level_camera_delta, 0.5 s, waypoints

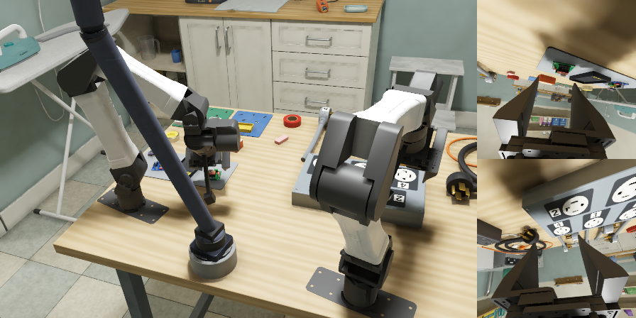R 321 572 762, 27 80 53, -88 -1 47, 75. L -113 648 940, 10 67 74, -99 1 12, 61. Camera 697, -4 55 83, 100 7 0

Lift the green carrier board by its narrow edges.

L491533505501497501500
